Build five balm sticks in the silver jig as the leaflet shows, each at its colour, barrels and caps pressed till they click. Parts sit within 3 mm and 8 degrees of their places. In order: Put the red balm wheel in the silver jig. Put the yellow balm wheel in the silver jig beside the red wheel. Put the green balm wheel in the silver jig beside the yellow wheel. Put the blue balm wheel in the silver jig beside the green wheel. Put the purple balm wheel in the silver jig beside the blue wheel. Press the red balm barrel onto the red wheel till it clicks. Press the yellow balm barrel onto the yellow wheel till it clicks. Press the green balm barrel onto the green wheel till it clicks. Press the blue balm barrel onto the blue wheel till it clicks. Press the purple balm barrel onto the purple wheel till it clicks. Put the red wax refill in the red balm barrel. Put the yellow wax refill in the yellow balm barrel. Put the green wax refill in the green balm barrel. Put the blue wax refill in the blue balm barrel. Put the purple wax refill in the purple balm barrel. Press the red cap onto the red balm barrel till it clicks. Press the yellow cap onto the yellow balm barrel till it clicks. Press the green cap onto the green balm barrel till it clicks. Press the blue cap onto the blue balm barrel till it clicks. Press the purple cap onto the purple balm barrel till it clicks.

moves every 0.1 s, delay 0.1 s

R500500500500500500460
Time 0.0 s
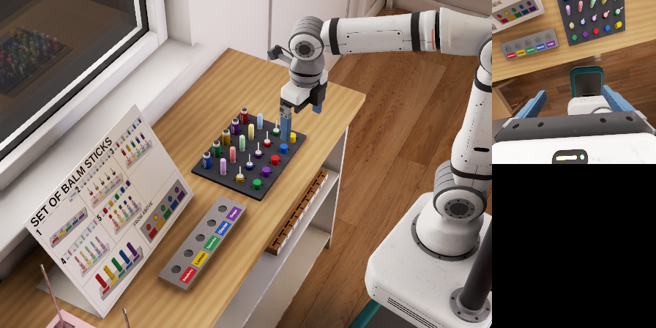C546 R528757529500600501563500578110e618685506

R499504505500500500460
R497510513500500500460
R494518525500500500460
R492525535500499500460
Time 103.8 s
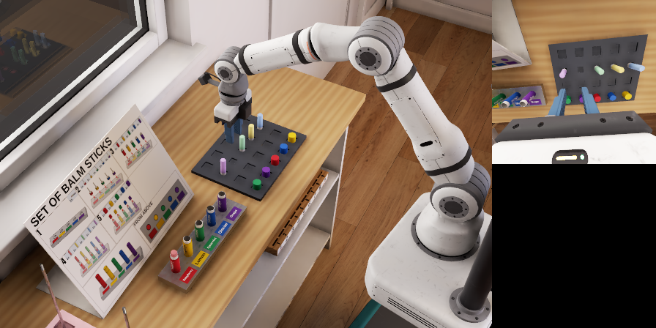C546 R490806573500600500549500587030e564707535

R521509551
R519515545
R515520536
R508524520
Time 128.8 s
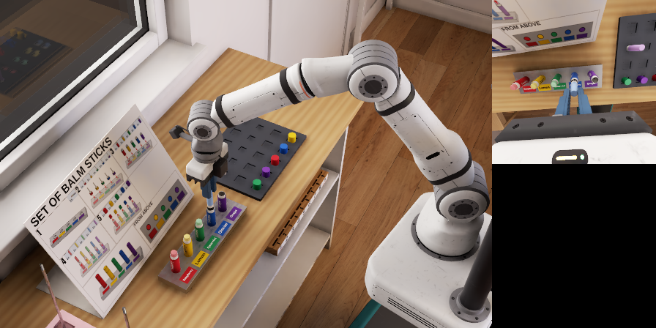C546 R475804519500600500549500587014e559706512

R500516500
R501517500
R501517500
R500516500
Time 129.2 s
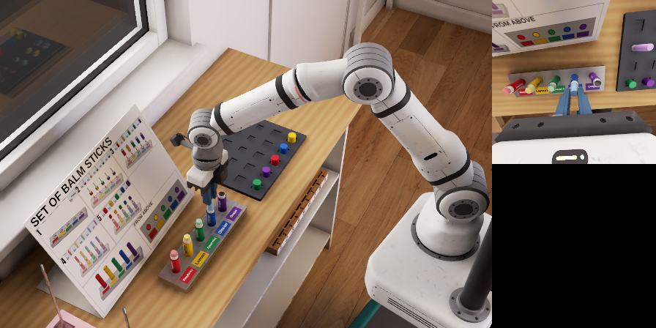C546 R475810519500600500549500587014e557707512

R500514500
R500510500
R501506500
R500503500
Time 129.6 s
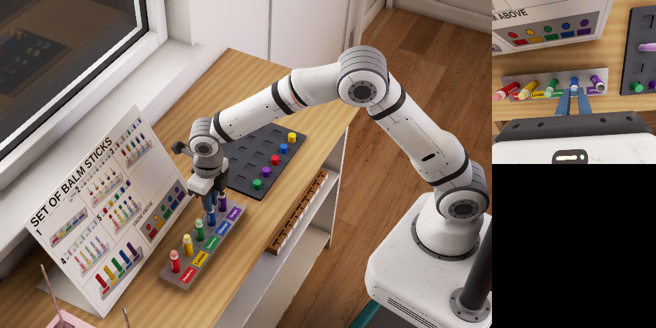C546 R475816519500600500549500587014e554709512

hold
hold
R500500500500500500513
hold
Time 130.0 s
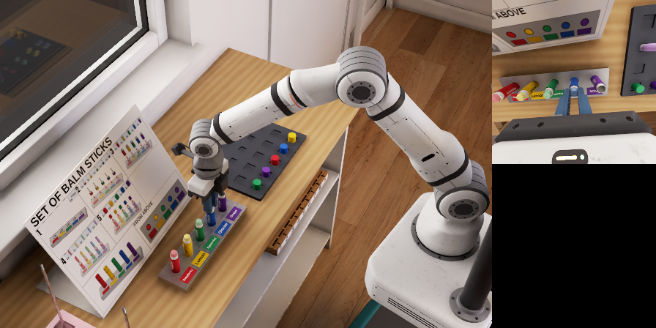C546 R475817519500600500549500587014e554710512

hold
hold
hold
hold
R500490500500500500503
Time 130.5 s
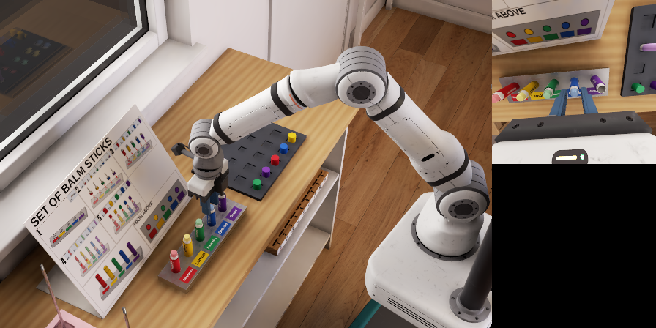C546 R475817519500600500549500587027e554710512

R501479502
R502470513
R504468526
R506478541
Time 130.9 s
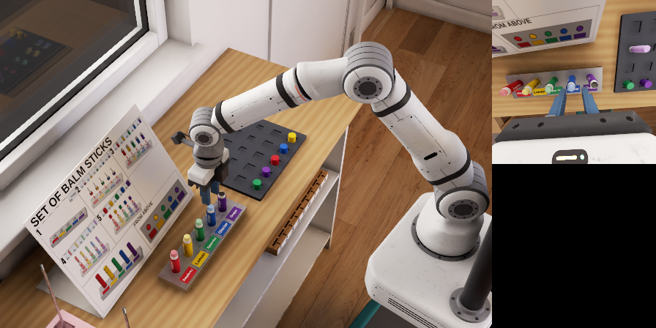C546 R475808523500600500549500587030e557707513

R508490549
R508501554
R508506554
R508510553
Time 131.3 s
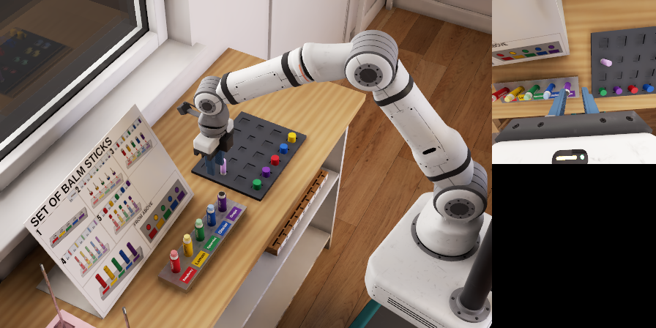C546 R478804543500600500549500587030e560706521

R508514551
R507520543
R505525532
R503526517
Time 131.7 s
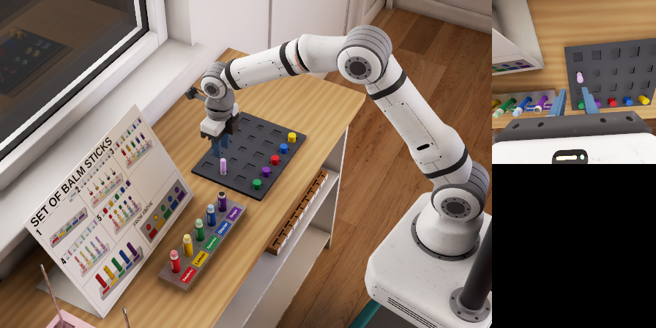C546 R481811563500600500549500587030e558710531

R501523506
R500516501
R500509500
hold
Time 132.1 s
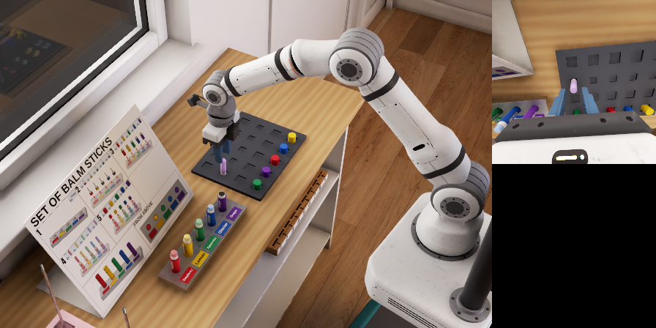C546 R481820566500600500549500587030e555714534

hold
hold
hold
R500504499500500499500
R500508499
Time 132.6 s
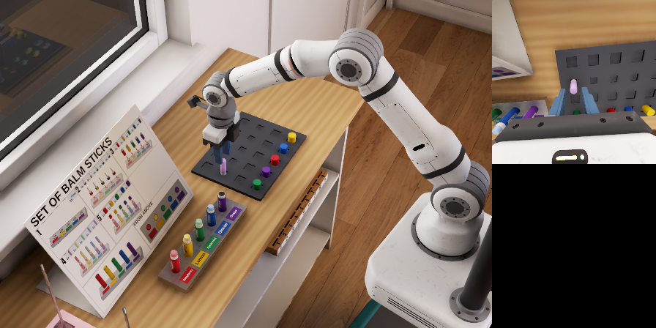C546 R481820566500600500549500587030e555714534

R500509499
R500506500
R500503500
hold
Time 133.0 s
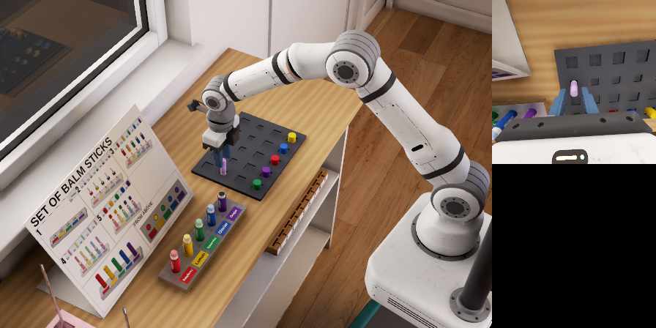C546 R481824566501600500549499587030e553716535

hold
hold
R500500499500500500481
hold
hold
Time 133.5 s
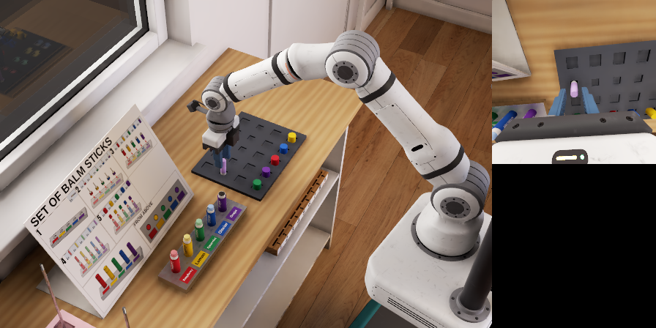C546 R481824566501600500549499587026e553716535

hold
hold
R500500500500500500495
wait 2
R500490500
R500479497
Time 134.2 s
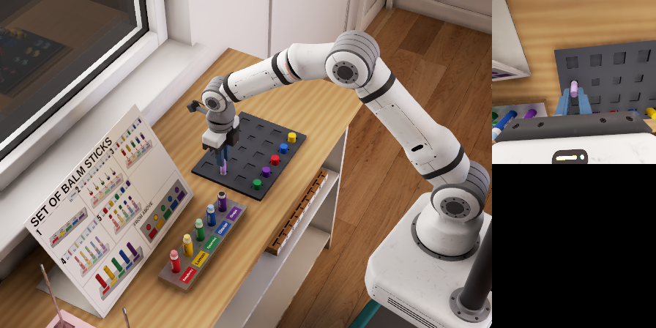C546 R481824566501600500549499587014e553716535

R500467487
R500461476
R500460466
R500463460
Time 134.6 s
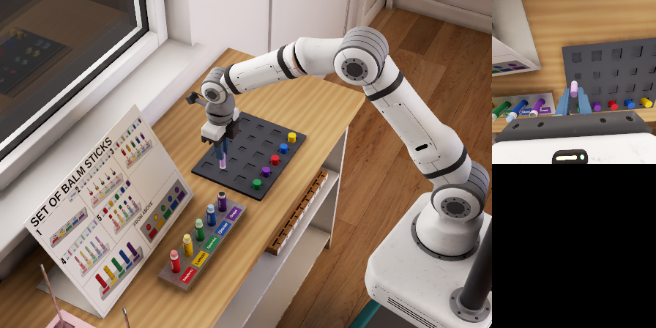C546 R481812560501600500549499587014e558710530

R499468455
R499472453
R500482455499500501500
R500494460
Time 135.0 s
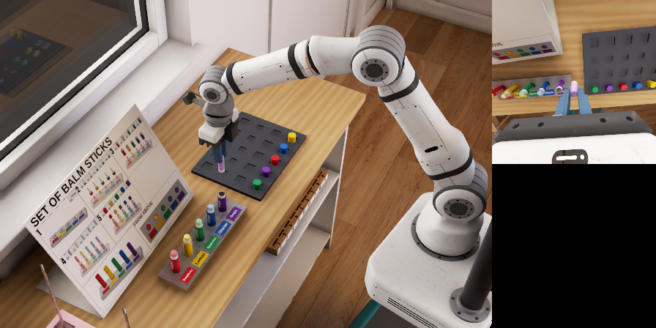C546 R481798542501600501549499587014e564703521

R500509475
R500520490
R500520499
R500512501
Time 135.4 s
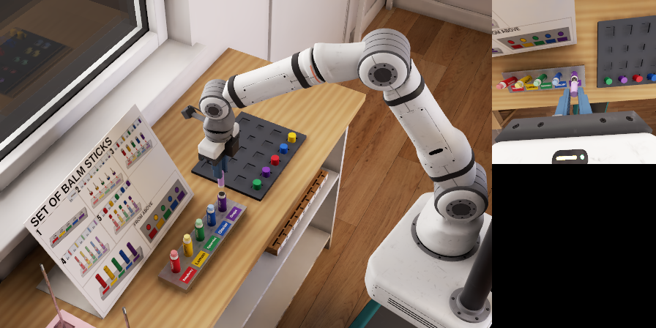C546 R481800531500600500549500587014e564702516

R500504500
hold
R500500500
hold
hold
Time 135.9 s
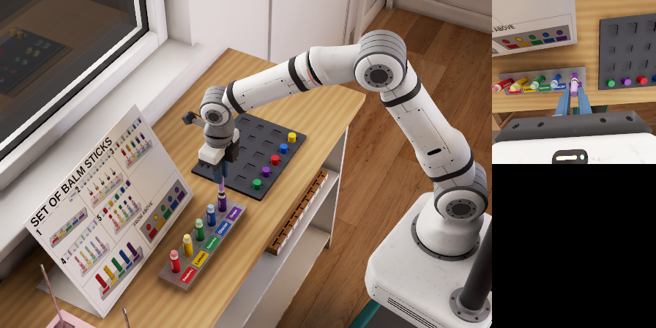C546 R481803531500600500549500587014e563703516

R501504500
R501509500
R501514500
R500516500
R500517500
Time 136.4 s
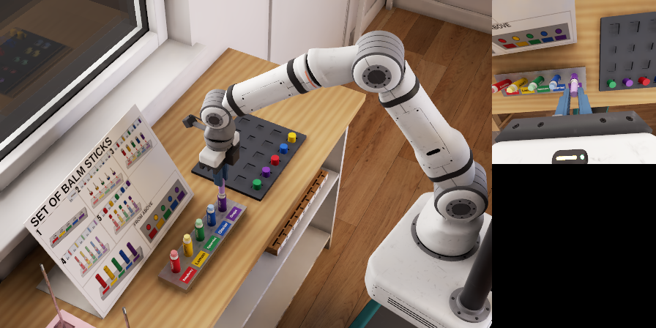C546 R481807531500600500549500587014e562704517

R500517500
R500516500
R500514500
R500510500
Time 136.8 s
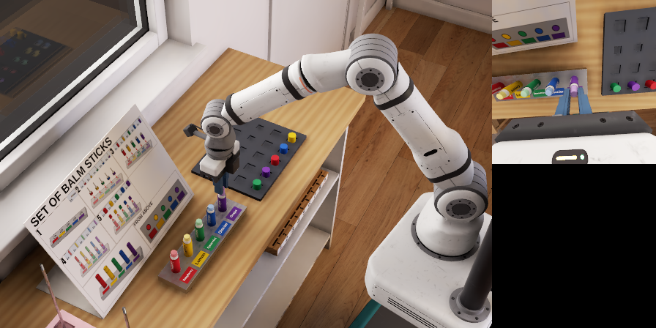C546 R481814531500600500549500587014e559706517

R500506500
R500503500
hold
hold
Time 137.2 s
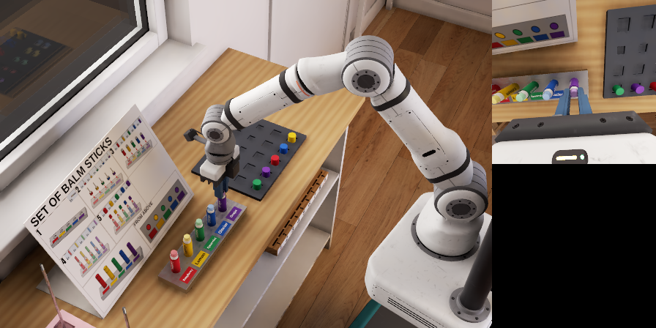C546 R481817531500600500549500587014e558707518

hold
R501500500500500500513
hold
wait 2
R500500500
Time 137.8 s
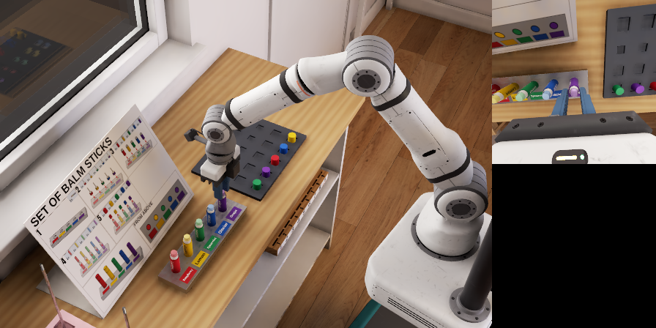C546 R481817531500600500549501587026e558707518

hold
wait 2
R500491500500500500509
R502481502
R509474512
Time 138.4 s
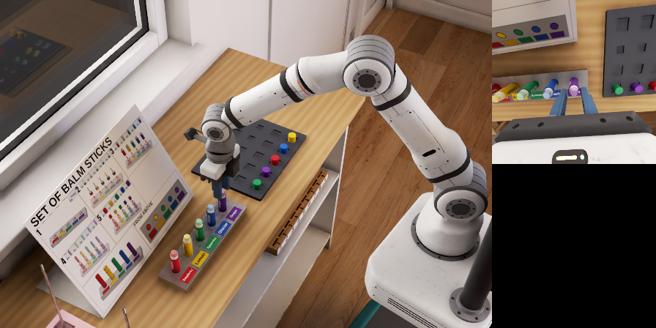C546 R481815531500600500549500587027e558707517

R519474523
R527483533
R532495538
R533505541501500499500
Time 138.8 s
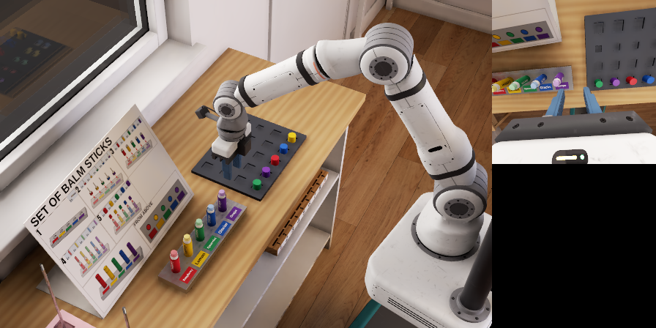C546 R490807542499600500549501587036e567701520

R534509541
R534511540
R533512540
R532515539
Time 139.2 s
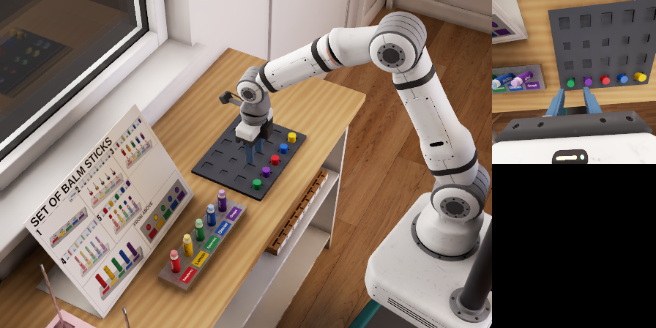C546 R504811559500600500549500587036e573699526

R530519536
R525523529
R518526522
R510525512
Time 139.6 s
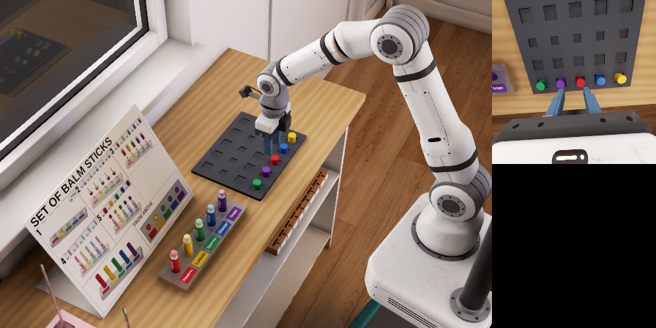C546 R515819574500600500549500587036e575700534

R504522504
R500515500
R499508500
R500503500
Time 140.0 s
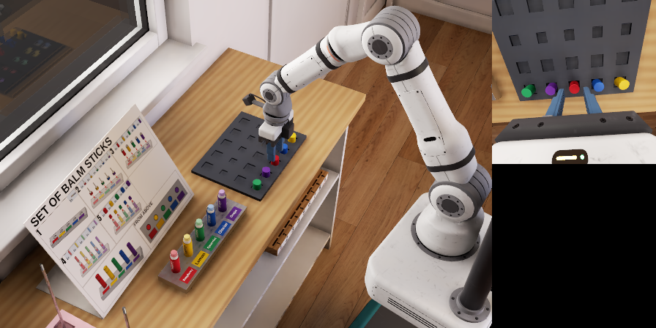C546 R517827576501600500549500587036e572703538

hold
hold
hold
R500506500
R500513501
